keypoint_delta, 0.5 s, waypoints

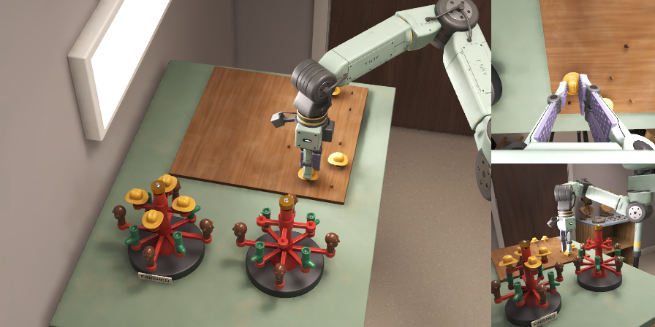R 119 1267 1239, 0 100 0, 26 0 97, 18. Base. Camera 1320, -1 71 70, 100 2 0

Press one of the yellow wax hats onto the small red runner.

R461431461507499518497499483 B500500500
